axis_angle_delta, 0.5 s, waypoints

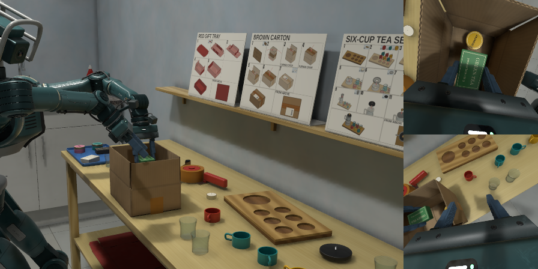R 508 -257 251, 67 0 -74, -1 -100 -1, 70. L 519 -49 167, 9 -28 -96, -96 -29 0, 52. Base. Camera 462 -1701 616, 16 96 -21, 99 -16 1

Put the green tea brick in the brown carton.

right position: 0.0 0.0 0.0
left position: -0.1 0.1 -11.7; rotation: -0.42 -0.89 -0.19 0.2; gripper: 5.0
